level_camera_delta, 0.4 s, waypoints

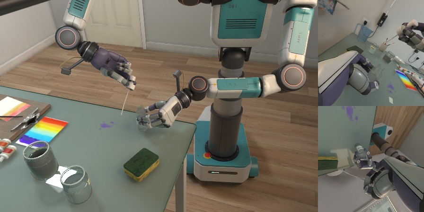R -114 430 690, 73 26 -64, 35 67 66, 19, tips 15 26 122, 24 63 123, 6 58 122, -7 29 65, -17 31 57. L -87 578 708, -94 34 10, 11 0 99, 30, tips 15 -21 122, 24 -65 123, 6 -66 123, -8 -29 64, -17 -32 57. Camera 637, -3 60 80, 100 5 0

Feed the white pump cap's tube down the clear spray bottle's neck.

R507498509521521481486t503525491i498486496m500489495r500499499l500500501 L500502500501500499485t500472491i498512497m499513495r500500499l502502502
